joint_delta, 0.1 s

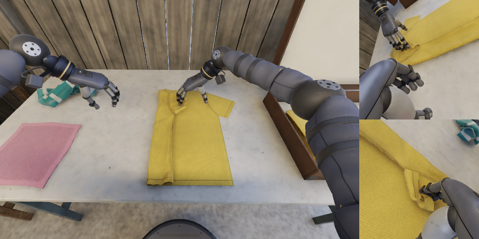R joints 86 19 -92 54 117 -68 -62, 637 -60 27, 0 -7 -100, 0 100 -7, 96, tips 15 -12 123, 21 106 124, 4 106 125, -13 107 121, -28 104 102. L joints 76 63 -64 97 110 -76 -42, 517 262 122, 0 0 -100, -28 96 0, 40, tips 15 -19 124, 21 -74 125, 4 -75 125, -13 -75 121, -28 -76 109. Torso joints 555. Base. Head 0 49. Camera 128 0 484, 66 0 -75, 0 -100 0

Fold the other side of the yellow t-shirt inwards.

R498511504502499494493500t500500500i500499500m500500500r500500500l500500500 L500500500500500500500501t500501500i500500500m500500500r500500500l500500500 B500500500
